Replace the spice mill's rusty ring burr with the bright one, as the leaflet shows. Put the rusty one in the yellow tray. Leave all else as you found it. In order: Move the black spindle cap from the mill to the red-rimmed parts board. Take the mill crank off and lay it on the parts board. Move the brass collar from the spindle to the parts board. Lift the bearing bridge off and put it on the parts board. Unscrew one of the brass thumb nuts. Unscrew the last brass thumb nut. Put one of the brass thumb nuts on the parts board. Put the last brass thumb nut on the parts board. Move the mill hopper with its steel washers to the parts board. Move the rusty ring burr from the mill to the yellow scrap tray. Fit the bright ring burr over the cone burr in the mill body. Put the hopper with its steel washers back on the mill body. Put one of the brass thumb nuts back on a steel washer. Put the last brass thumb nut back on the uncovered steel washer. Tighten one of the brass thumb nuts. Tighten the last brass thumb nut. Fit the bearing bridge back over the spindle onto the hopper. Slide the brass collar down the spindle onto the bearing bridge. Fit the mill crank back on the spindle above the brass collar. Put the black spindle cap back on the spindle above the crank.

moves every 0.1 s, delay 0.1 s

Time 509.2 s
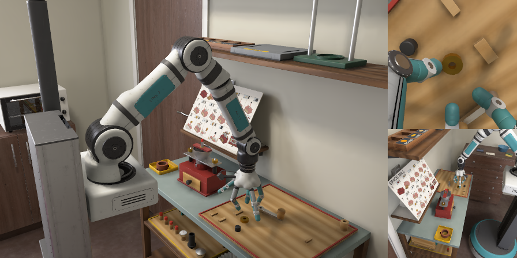C520 R554684544500600500584500554048t500468647i613463629m519526647r481526646l388464630e503537517

R500517499
R500523499
R500524499
R499520499
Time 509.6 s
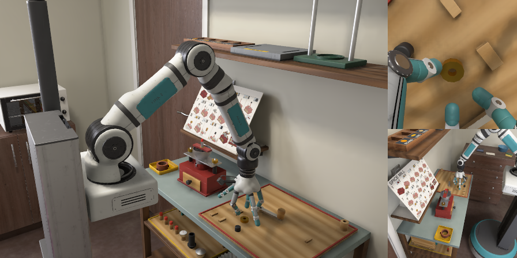C520 R554691544500600500584500554048t500468647i613463629m519526647r481526646l388464630e506542519

R499513499
R499508499
R499506499
R500503499
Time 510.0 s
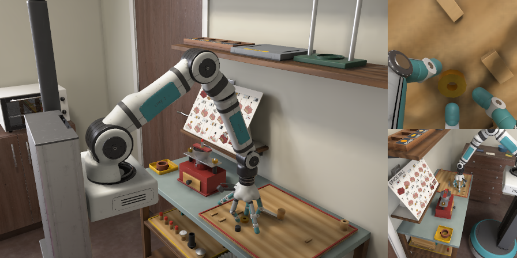C520 R554698544500600500584500554048t500468647i613463629m519526647r481526646l388464630e509547520

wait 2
Rt500502500m498498499r501499500l499500499
Rt500505500m496496499r503497500
Rt500508500m496496500r505494500
Rt500505500m497496500r506492500
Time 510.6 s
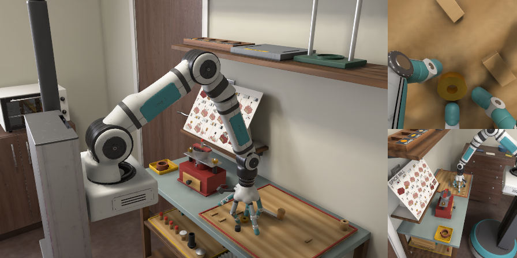C520 R554699544500600500584500554045t500470647i613463629m518524646r482525646l389464631e509547520

Rt500505500m497496500r503496500
Rt500504500m497496500r503496500
Rt500503499m499498499r501499499
Rt500508496i497501502m496495497r504494497l501500500
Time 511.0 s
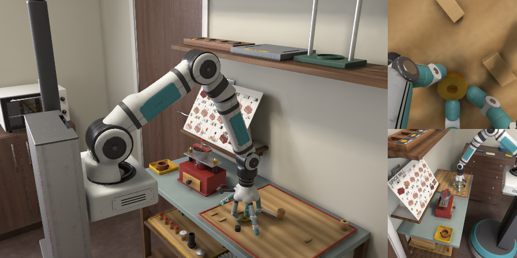C520 R554699544500600500584500554032t500476647i613463629m514520647r486519647l389464631e509547521

Rt500513493i494502505m494491494r507490494l504501503
Ri494502505r507490494l506502505
R500498499t500513493i494502505m493491494r508489493l505502504
R500492499i494502505l503501502
